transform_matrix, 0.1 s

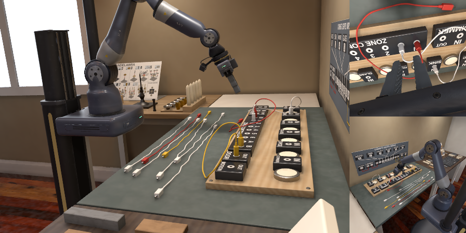R 606 84 984, 41 8 -91, -16 99 1, 21. Base. Camera 815 -1194 1187, -34 91 -22, 94 33 -7
matrix: -0.896 -0.161 0.414 0.606 -0.142 0.987 0.077 0.084 -0.420 0.010 -0.907 0.984; gripper: 0.021
base: 0.000 0.000 0.000

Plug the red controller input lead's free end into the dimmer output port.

matrix: -0.953 0.056 0.299 0.602 0.055 0.998 -0.011 0.095 -0.299 0.006 -0.954 0.988
